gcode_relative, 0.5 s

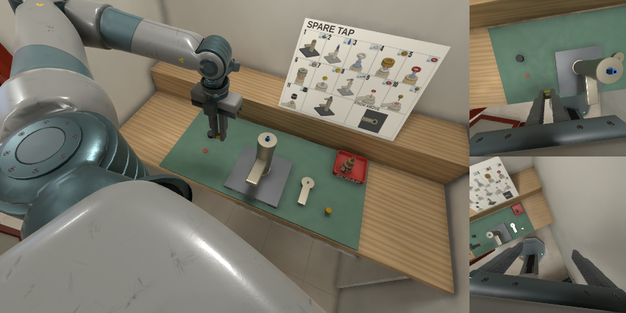R 464 -181 776, 4 -13 -99, -22 -97 12, 128. L 385 393 193, -1 1 -100, 34 -94 -1, 16. Base. Head 44 56. Camera 105 52 719, 40 39 -83, 70 -72 0

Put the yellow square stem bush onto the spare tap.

T2 G91 G1 X60.0 Y-82.4 Z56.8 A0.6 B1.0 C-0.2 S10.9
